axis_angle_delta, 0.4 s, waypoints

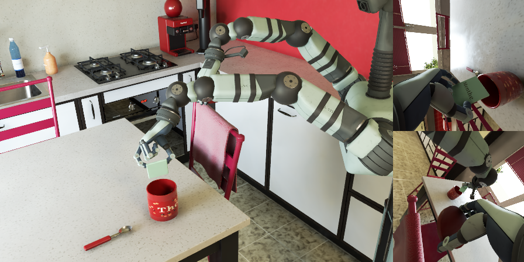R 554 32 1282, -2 3 -100, 34 94 2, 79, tips 13 -8 104, 18 83 106, 4 84 107, -10 83 102. L 652 338 1208, -28 48 -83, -87 -50 0, 32, tips 13 -9 94, 13 -69 94, 5 -38 54, -9 -36 48. Camera 355 1178 1758, 19 -87 -46, -98 -19 -4

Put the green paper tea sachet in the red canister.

right position: 0.0 0.0 0.0; gripper: 6.4; thumb: 0.1 1.7 0.3; index: -0.1 -1.2 0.2; middle: 0.0 -0.5 0.0; ring: 0.0 0.0 0.0
left position: -0.6 0.8 -1.9; rotation: -0.69 -0.72 0.00 1.1; gripper: 1.7; thumb: 0.0 -1.3 -0.2; index: 0.2 1.3 -0.3; middle: 0.0 0.0 0.1; ring: 0.0 0.0 0.0
